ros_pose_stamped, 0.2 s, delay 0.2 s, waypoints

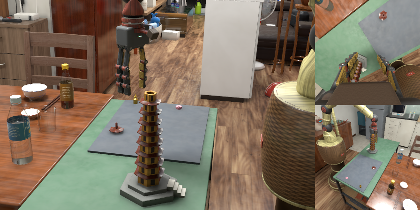R 615 189 264, -1 0 -100, -49 -87 0, 66. Base. Camera 337 1301 649, 17 -92 -37, -98 -19 2
pose: {position: {x: 0.6149, y: 0.1894, z: 0.2644}, orientation: {x: -0.967, y: 0.256, z: 0.005, w: 0.001}}
gripper: {position: 0.0659}
base: {forward: 0.0000, left: 0.0000, turn_left: 0.000}

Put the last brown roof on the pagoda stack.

pose: {position: {x: 0.6414, y: 0.1510, z: 0.2298}, orientation: {x: -0.966, y: 0.260, z: -0.001, w: 0.000}}
base: {forward: 0.0002, left: -0.0003, turn_left: 0.001}
